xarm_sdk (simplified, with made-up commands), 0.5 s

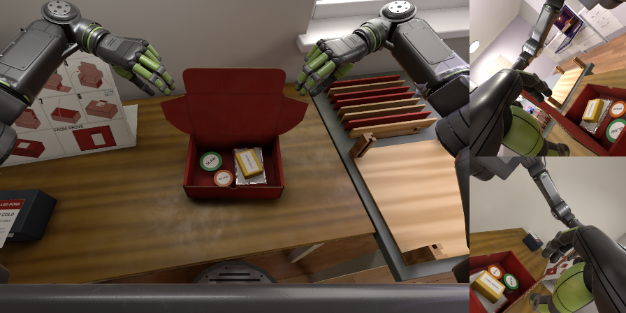R 504 -172 1050, -20 56 -81, -45 68 58, 52, tips 15 13 124, 24 80 125, 7 81 125, -10 40 66, -21 39 60. L 507 176 1049, -9 -56 -83, 47 71 -53, 70, tips 15 -4 125, 24 -89 125, 6 -89 125, -10 -40 66, -21 -39 60. Base. Head 0 57. Camera 95 0 1407, 54 0 -84, 0 -100 0
right.set_servo_cartesian([503.7, -172.5, 1050.1, 144.3, 6.6, -151.1])
right.set_gripper_position(462)
right.move_thumb(14.9, 13.4, 124.1)
right.move_index(23.6, 80.4, 125.2)
right.move_middle(6.7, 80.8, 125.3)
right.move_ring(-10.0, 40.1, 66.1)
right.move_little(-21.2, 39.1, 59.9)
left.set_servo_cartesian([506.7, 175.7, 1048.7, -147.4, 11.4, 154.0])
left.set_gripper_position(623)
left.move_thumb(14.9, -3.9, 124.9)
left.move_index(23.9, -89.5, 125.4)
left.move_middle(6.4, -89.3, 125.4)
left.move_ring(-9.9, -40.2, 65.9)
left.move_little(-21.2, -38.7, 60.1)
base.move(0.0, 0.0, 0.0)
head.move(-0.1, 57.2)

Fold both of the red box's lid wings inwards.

right.set_servo_cartesian([502.1, -165.8, 1038.9, 144.3, 6.7, -151.2])
right.set_gripper_position(461)
right.move_thumb(15.0, 13.5, 124.1)
right.move_ring(-10.1, 40.0, 65.9)
right.move_little(-20.9, 39.1, 59.9)
left.set_servo_cartesian([506.7, 168.3, 1036.5, -147.4, 11.4, 153.5])
left.set_gripper_position(525)
left.move_thumb(14.8, -13.0, 124.9)
left.move_index(23.9, -84.5, 125.4)
left.move_middle(6.4, -84.3, 125.4)
left.move_ring(-9.9, -40.4, 65.4)
left.move_little(-20.9, -38.7, 60.1)
